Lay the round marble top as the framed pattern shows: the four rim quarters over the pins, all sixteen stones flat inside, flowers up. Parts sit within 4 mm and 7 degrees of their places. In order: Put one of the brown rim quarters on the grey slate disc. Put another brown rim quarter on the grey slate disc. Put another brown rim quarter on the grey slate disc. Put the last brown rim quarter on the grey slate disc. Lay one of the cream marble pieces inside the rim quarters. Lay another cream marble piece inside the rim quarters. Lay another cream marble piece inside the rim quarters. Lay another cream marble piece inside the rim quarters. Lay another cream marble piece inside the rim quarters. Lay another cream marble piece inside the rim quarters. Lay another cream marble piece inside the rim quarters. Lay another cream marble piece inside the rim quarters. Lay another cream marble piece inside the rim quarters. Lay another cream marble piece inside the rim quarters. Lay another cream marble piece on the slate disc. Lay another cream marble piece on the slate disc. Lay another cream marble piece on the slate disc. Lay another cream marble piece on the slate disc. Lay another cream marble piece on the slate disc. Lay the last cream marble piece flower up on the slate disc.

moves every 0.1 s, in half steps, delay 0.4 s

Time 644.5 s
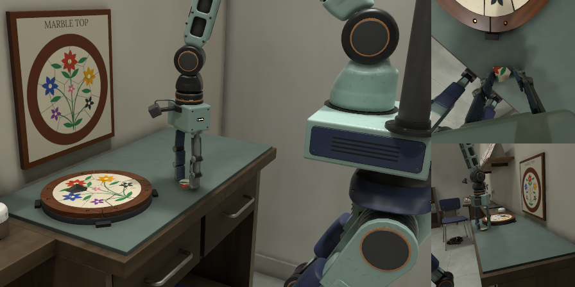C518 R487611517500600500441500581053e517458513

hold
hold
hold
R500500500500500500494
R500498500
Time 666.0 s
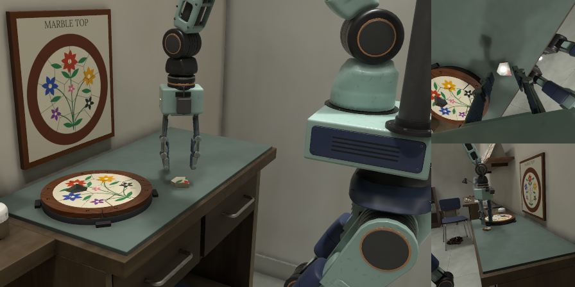C518 R483604520500600500597500522053e517455501

hold
hold
R500500500500500500483
hold
hold
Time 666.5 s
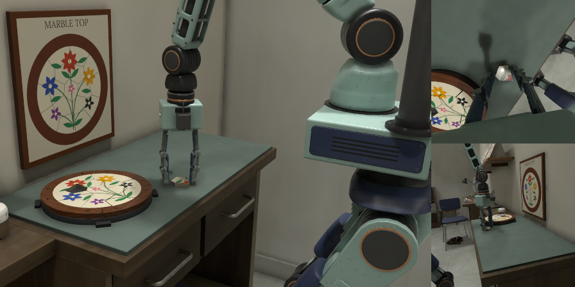C518 R483612520500600500597500523053e513460503

hold
hold
R500500500500500500494
R500496500
R500486500
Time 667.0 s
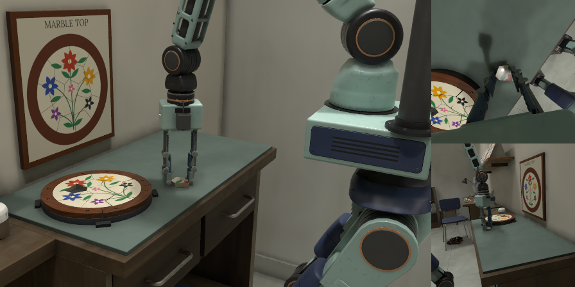C518 R483612520500600500597500523040e513460503

R500476500
R500468500
R500466500
R500472500
R502484500
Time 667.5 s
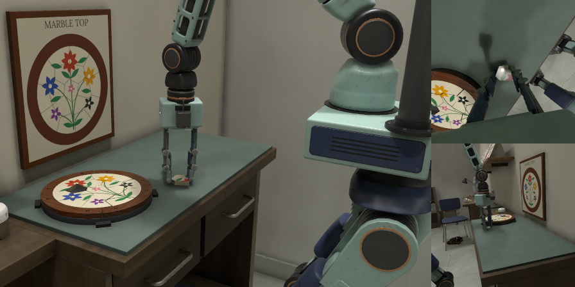C518 R482610520500600500597500523040e513459503

hold
hold
hold
R498500500500498500500
R491496496500488500500
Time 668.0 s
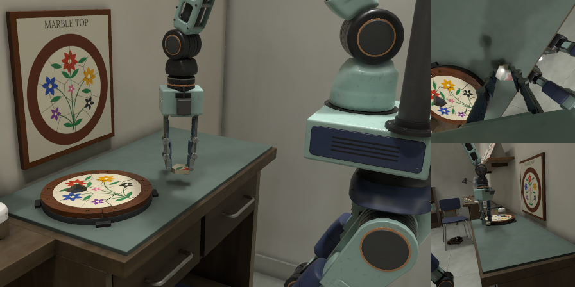C518 R483603520500600500597500523040e518455500

R481494492500476500500
R470492486500460500500
R461492480500448500500
R455492479500440500500
R451492478500434500500
R449492477500430502500
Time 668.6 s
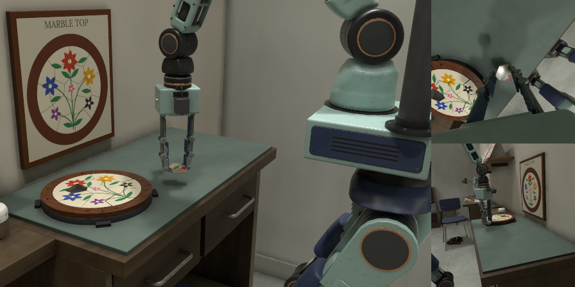C518 R480602519500600500594500535040e518455500

R448492477500430502500
R448496475500432500500
R448498475500432500500
R449498477502430502500
R449498477502430502500
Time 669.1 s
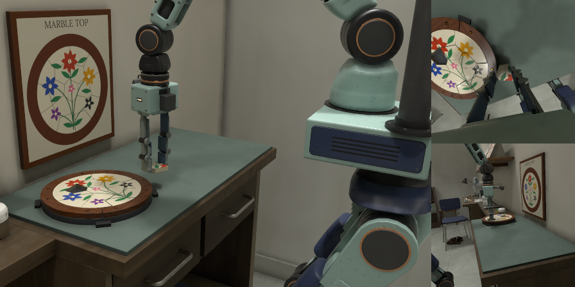C518 R467600512500600500557500582040e516457501

R448500475500430500500
R448502475500430500500
R448504475500430502500
R448506475500430502500
R449506477500432500500
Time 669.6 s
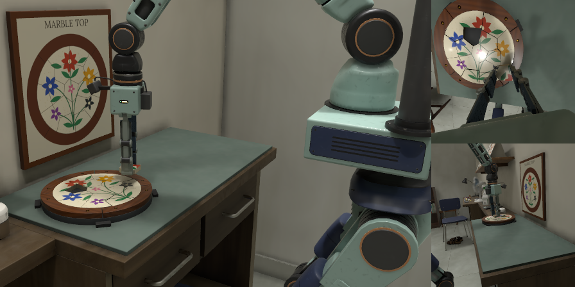C518 R453600506500600500494500600040e511462503

R449508477500432500500
R451508478502436502500
R455510479502440502500
R465508483500452502500
R472508486500462500500
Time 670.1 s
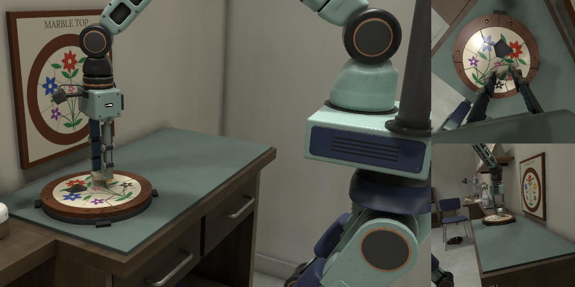C518 R439601499501600500434501575040e505471507

R481504492500476500500
R491504494500486500500
R496500497
hold
R500500500500500500500
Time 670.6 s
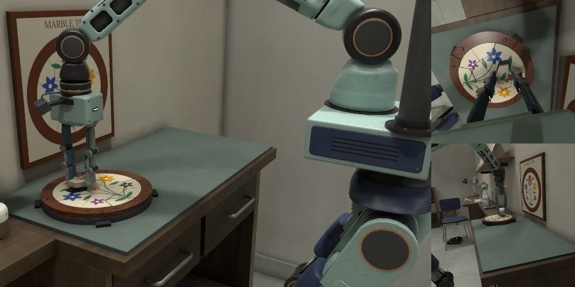C518 R429603494501600500407500537040e499481508

hold
hold
R498504498
R498508498
R498510498500498500500
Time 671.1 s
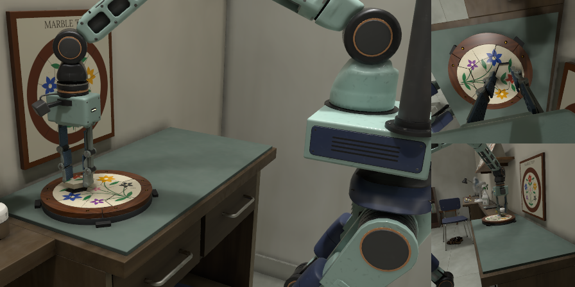C518 R428604494500600500406500533040e498482508

R500508500
R500508500
R500508500
hold
R500502500500500500510
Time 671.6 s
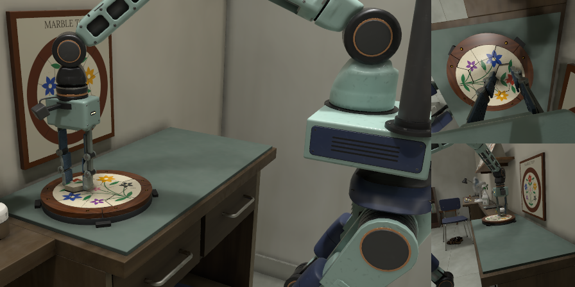C518 R428605493500600500405500532040e498483507

R500500500500500500509
hold
hold
hold
hold
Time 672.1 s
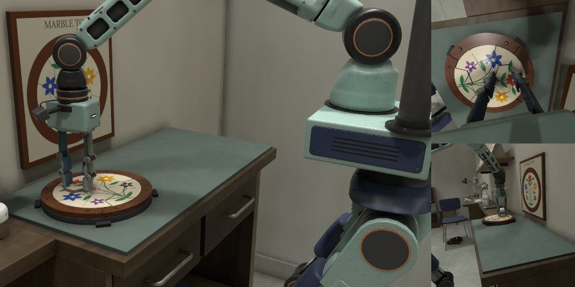C518 R428607493500600500405500532044e497484507

R500492500
R502482500500500500540
R510468500500500500540
R522456500500500500540
R536438503500500500540
R544422503500500500540
R550412504500500498540
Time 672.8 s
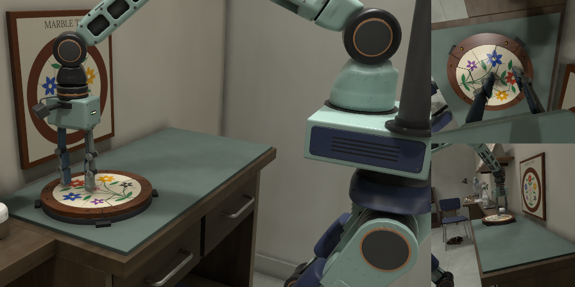C518 R428604493500600500405500532052e498483507

R550412504500500498540
R544422503500500498527
R536440501
R522462502
R512480500498500498500
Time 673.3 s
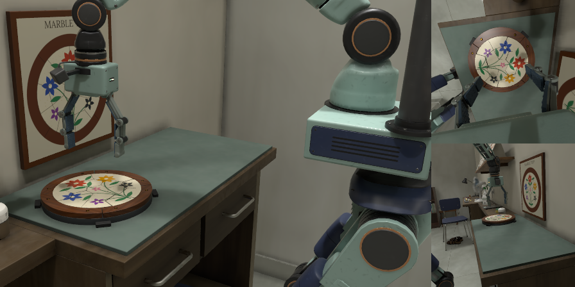C518 R439585494500600500405499532118e509466509

hold
hold
R500500502
hold
hold
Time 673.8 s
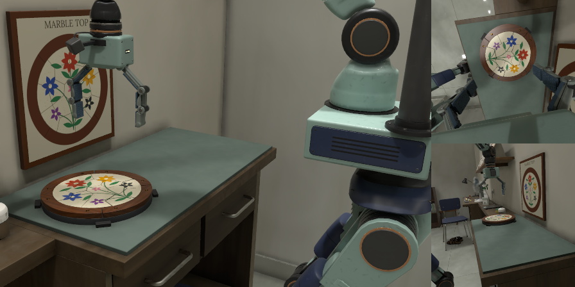C518 R446573494500600500405500532138e519455509

hold
hold
hold
hold
hold
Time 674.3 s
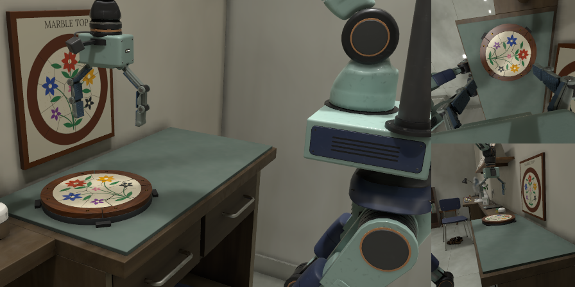C518 R446573495500600500405500532138e519455509

hold
hold
hold
hold
hold
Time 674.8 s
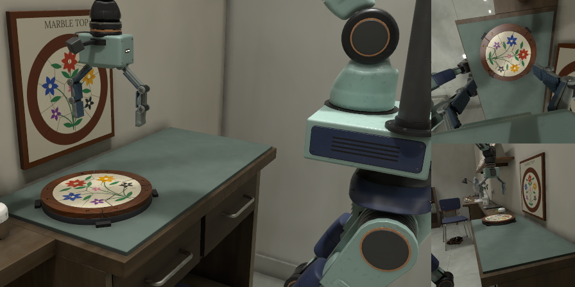C518 R446573495500600500405500532138e519455509

done
